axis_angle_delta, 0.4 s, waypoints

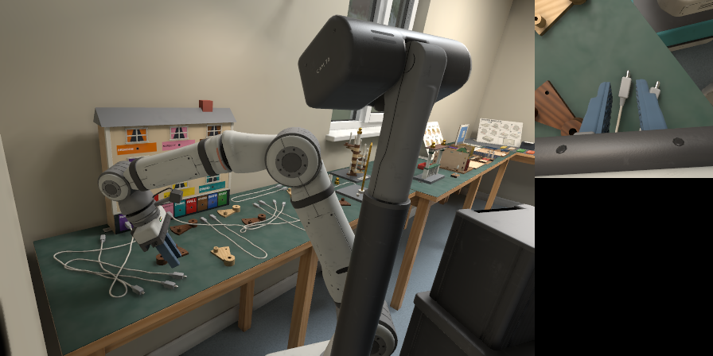R 300 387 818, -6 -47 -88, -99 14 -1, 24. Base. Camera -331 391 1246, 89 -32 -32, -31 -95 9

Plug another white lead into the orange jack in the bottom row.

position: 0.0 -0.3 -4.4; rotation: -0.95 0.12 0.28 12.1; gripper: 2.8
base: 0.0 0.0 0.0
